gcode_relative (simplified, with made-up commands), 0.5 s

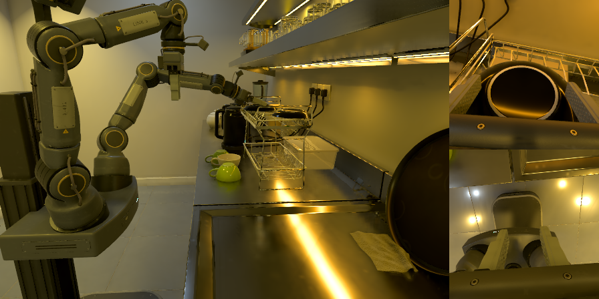R 365 -89 381, 0 0 -100, 0 -100 0, 40. L 704 384 308, 90 17 -40, 19 -98 0, 110. Camera 463 -937 446, 5 96 -27, 100 -6 -1

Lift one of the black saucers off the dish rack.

T2 G91 G1 X0.6 Y0.1 Z1.5 A-0.1 B0.0 C-0.1 S80.2
